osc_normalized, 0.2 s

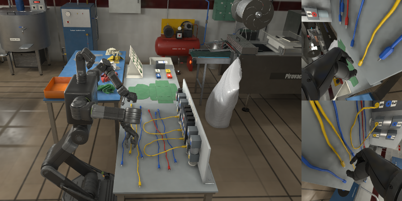R 319 -181 47, -21 -69 -69, 97 -10 -21, 12, tips 15 27 124, 16 66 125, 6 44 74, -10 40 66, -21 39 59. L 315 457 47, -16 70 -70, -98 -1 21, 12, tips 15 -28 124, 15 -66 126, 6 -44 74, -10 -40 66, -22 -39 60. Base. Camera 359 -1601 1181, 5 88 -48, 100 -5 3

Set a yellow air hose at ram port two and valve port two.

[-0.002, 0.000, -0.080, 0.001, -0.156, -0.003, 0.74, 0.000, 0.000, 0.000, 0.000, 0.000, 0.000, 0.000, 0.000, 0.000, 0.000, 0.000, 0.000, 0.000, 0.000, 0.000, 0.005, 0.000, -0.081, -0.004, -0.168, -0.003, 0.76, 0.000, 0.000, 0.000, 0.000, 0.000, 0.000, 0.000, 0.000, 0.000, 0.000, 0.000, 0.000, 0.000, 0.000, 0.000, 0.000, 0.000, 0.000]
